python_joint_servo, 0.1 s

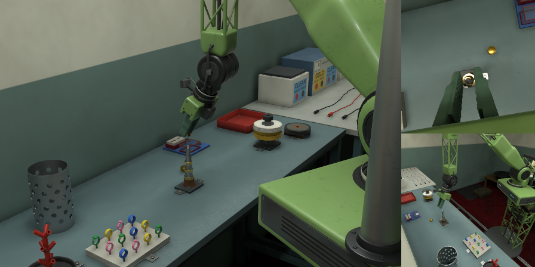R joints -1 47 130 150 26 3, 767 68 964, 42 23 -88, 48 -88 0, 19. Torso joints 816. Camera -451 685 1483, 82 -45 -35, -49 -87 -2
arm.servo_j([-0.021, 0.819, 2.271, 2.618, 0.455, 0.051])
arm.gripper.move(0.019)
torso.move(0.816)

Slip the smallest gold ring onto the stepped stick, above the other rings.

arm.servo_j([-0.039, 0.837, 2.304, 2.710, 0.501, -0.004])
arm.gripper.move(0.010)
